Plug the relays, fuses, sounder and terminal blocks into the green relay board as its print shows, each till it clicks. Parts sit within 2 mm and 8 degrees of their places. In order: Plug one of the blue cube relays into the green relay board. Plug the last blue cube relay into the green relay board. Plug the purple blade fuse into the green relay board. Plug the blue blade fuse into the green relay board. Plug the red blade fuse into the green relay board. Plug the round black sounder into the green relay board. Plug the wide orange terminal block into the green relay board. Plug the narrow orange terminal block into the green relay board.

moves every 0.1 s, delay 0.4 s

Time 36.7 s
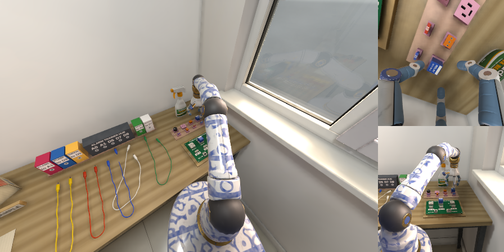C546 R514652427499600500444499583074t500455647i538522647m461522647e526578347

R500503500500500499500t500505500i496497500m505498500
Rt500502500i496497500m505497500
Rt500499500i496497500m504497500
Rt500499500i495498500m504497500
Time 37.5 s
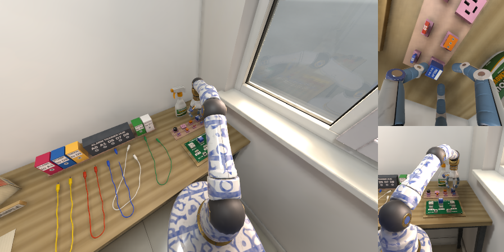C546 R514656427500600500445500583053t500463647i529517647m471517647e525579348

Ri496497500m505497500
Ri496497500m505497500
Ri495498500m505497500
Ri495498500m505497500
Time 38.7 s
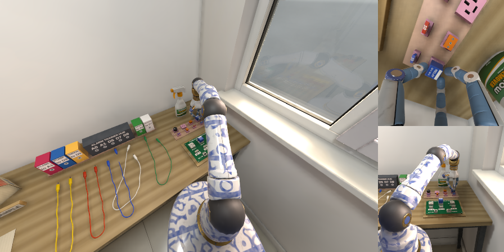C546 R514656427500600500445500583029t500462647i513508647m488507647e525579348

Ri495497500
Rt500507498i493496495m509495494
Rt500514496i486492489m516491488
Rt500519494i480489484m522487483
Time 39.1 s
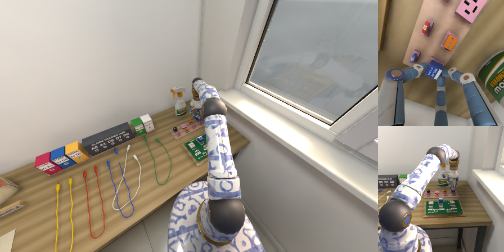C546 R514656427500600500445500583021t500462647i508505647m493505648e525579348

Ri481490486
Rm520488485
hold
hold
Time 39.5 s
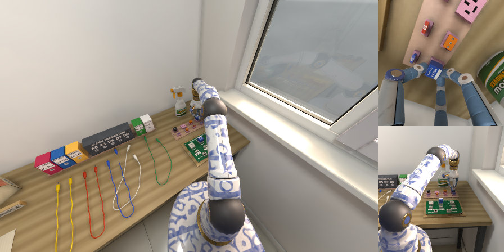C546 R514656427500600500445500583017t500463646i506503646m495503646e525579348

R500495500
R500490499
R499485494
R497484488
R495485475
R493487463
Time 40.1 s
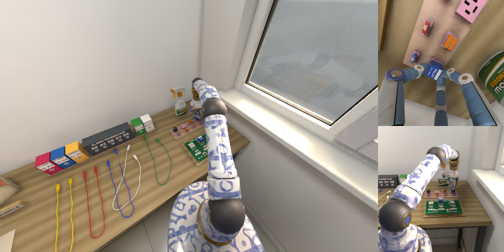C546 R514655427500600500445500583016t500464646i506503646m495503646e525579348

R492489452500500501500
R491492447e505457462
R491493446
R490493446
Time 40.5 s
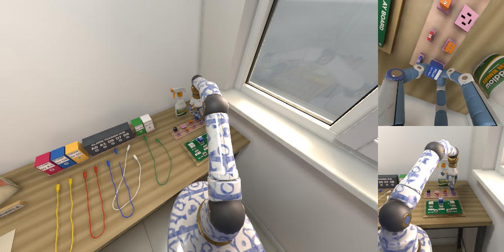C546 R513650422500600500444500583016t500464646i506503646m495503646e525570343

R489494446
R489494446
R490496447
R490499451
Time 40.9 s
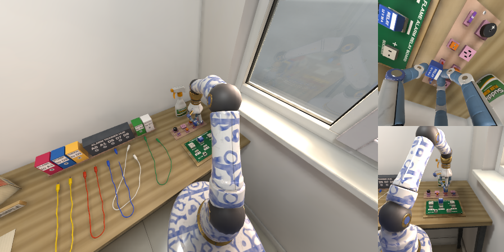C546 R509646401499600501444498583016t500464646i506503646m495503646e527552327

R492505461
R494510473
R497511485
R499508494
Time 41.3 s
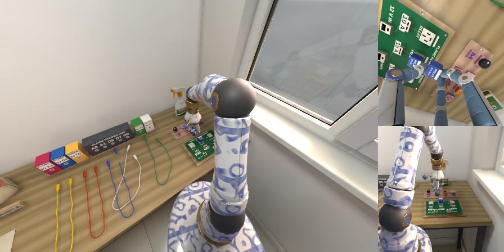C546 R505644379499600501444498583016t500464646i506503646m495503646e526540311

R500504499
R500502500
hold
hold
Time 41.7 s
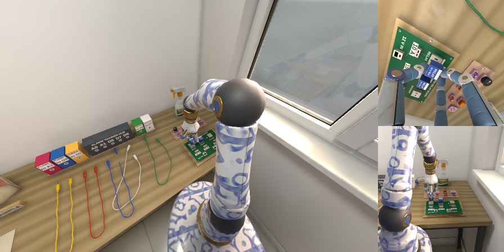C546 R503647367499600501444499583016t500464646i506503646m495503646e525537303

hold
hold
hold
R501502501498503499500
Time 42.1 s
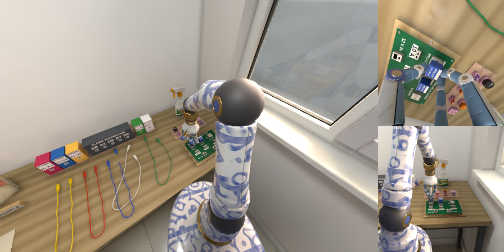C546 R503648366499600500444499583016t500464646i506503646m495503646e525537304

R501504502497505498500
R501504502
R500503500
R500503499
R500504500
hold
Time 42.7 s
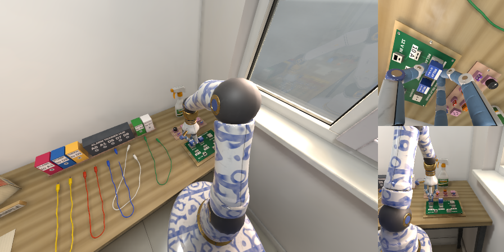C546 R503650367501600498448502585016t500464646i506503646m495503646e525538306

hold
R500502500
hold
hold
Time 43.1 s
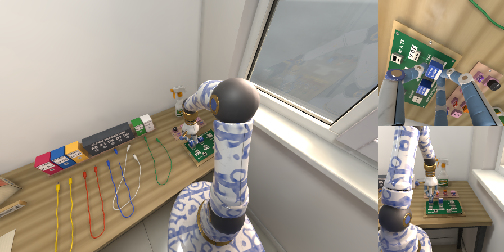C546 R503651367501600498448503585016t500464646i506503646m495503646e525539307

R500504500t500524492i474486479m527484477
R500507500t500526490i472485476m529483474
R500508500i472485475
R500509500t500526490
R500510500
R500512500
R500514500
R500514500
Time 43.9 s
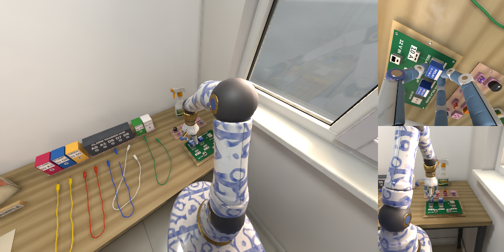C546 R503652367501600497448503585015t500465646i506503645m496503646e524539308

hold
hold
Ri473485477
hold
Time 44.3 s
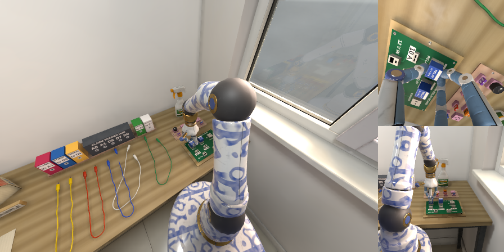C546 R503653367501600497448503585015t500465645i505502645m496503646e524540309

hold
R500508500t500514496i485492490m516491489
R500505500t500501500i499500500m501500500
R500502500t500499500i501500500m499500500
R501500500t500499500i501501500m499501500
R501499500t500499500i501501499m499500499
R500497500t500498500i501501499m498501499
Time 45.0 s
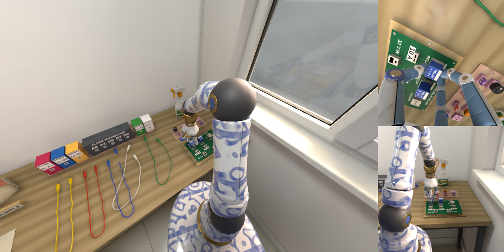C546 R503653367501600497448503585015t500464645i506503645m496503646e524540309

R500493500t500491500i511506500m489505500
R500489500t500484501i521512501m476513500
R500487500t500485501i526515502m471516501
R500488500t500492500i520512501m478512500
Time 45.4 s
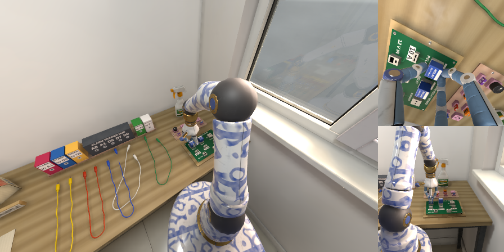C546 R503653367501600497448503585021t500462646i508504645m494505646e524539308

R500492500t500499500m488506500
Rt500502500m496502500
Rt500504500
Rt500504500
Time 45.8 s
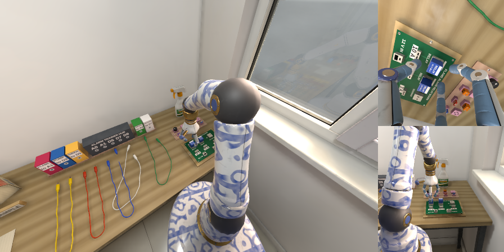C546 R503649367501600498448502585056t500448646i524514646m476514646e525538306

Rt500505500
Rt500502500i498499500m502499500
R499497502t500507500i493496500m507496500
R496494505t500511500i490494500m510494500
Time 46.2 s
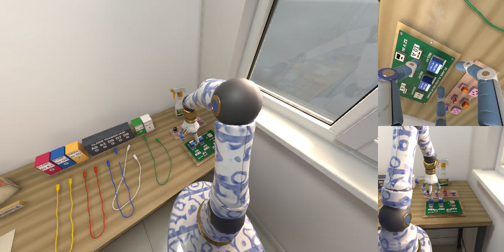C546 R503647367501600498448502585073t500449646i536520646m464520646e525538305

R489495511t500512500i490494500m510494500
R483499518501499501500t500512500i491495500m509495500
R476503527501498501500t500512500i496498500m504498500
R471508532501498501500t500506500i499500500m501500500
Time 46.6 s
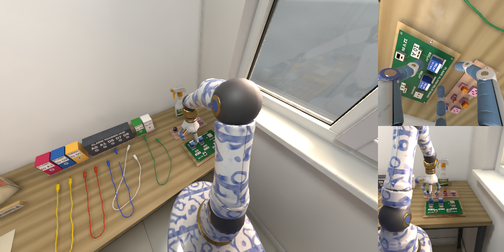C546 R503647367501600498448503585068t500452646i534520647m466520647e525538305

R469511533501498501500t500506499i491495497m509495497
R472513530t500501500i499499500m502499500
R478512524502499501500t500503499i497498499m503498499
R484512517t500512496i488493494m512493494
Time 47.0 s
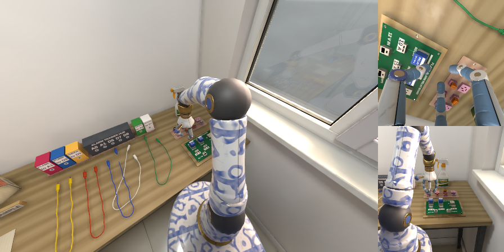C546 R494646376500600498447502585040t500469646i523513647m476513647e522541311

R491510510t500503501i502501501m498501501
R496507504t500505499i494496498m506497498
R498504502t500495503i508505504m492505504
Rt500497501
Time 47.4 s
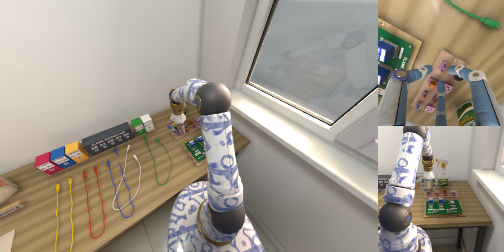C546 R484651387499600499445501584033t500473646i520511646m480511646e517549322

hold
hold
R501500500500499500500
hold
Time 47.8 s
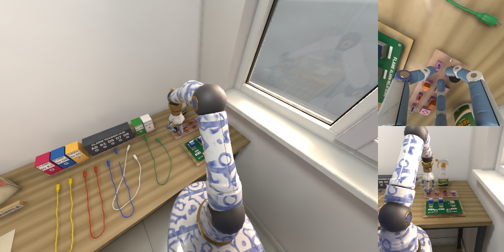C546 R482654389499600500445500584023t500478645i516509644m484509644e515552326

R500500500
hold
hold
hold
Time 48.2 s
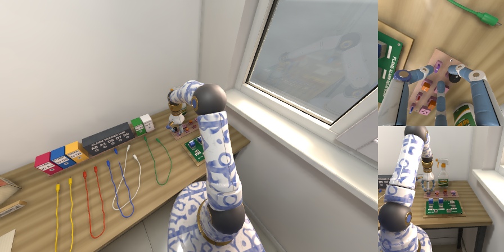C546 R482654389499600500444500583034t500475647i522513647m478513647e515552326

R500504500t500505500i495497500m505497500
R500507499
R500509499t500505500
R500508499t500505500i495497500m505497500
R500505500t500505500i495497500m505497500
R500502500t500505500i495497500m505497500
Rt500505500i495497500m505497500
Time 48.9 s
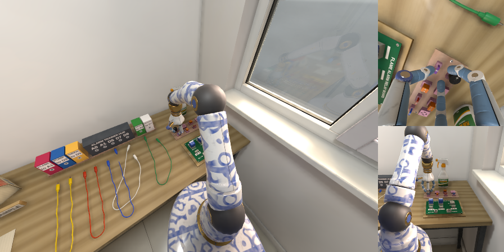C546 R482656389499600500444500583028t500478647i519511647m481511647e515552326

Rt500505500i495497499m505497499
Rt500505500i495497500m505497500
Rt500499500i495497500m505497500
Ri500499500m505497500
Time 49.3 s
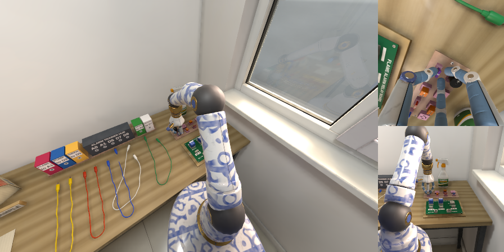C546 R482658389499600500444500583016t500484647i514508647m486508647e515553327

Rt500502499i498498499m504497499
R501500499t500507497i495497496m505497496
Rt500511496i490494494m508495494
R502500498t500512495i488493493m510493492
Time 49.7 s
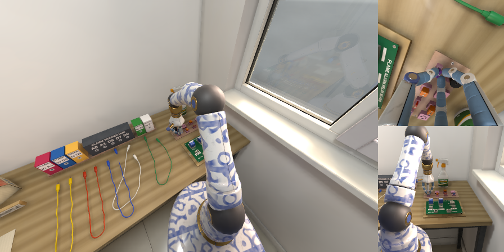C546 R482658389499600500444500583008t500487647i510506647m490506647e515553327

hold
hold
hold
R500495500m509494494
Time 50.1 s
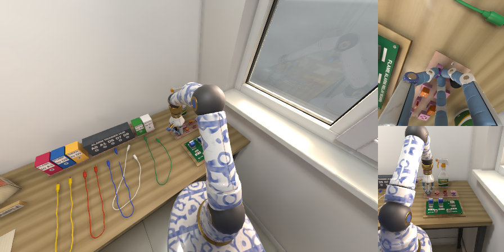C546 R482658388499600500444500583004t500486647i508505646m494505647e515553327

R501490500
R507484498
R516481496
R530481492
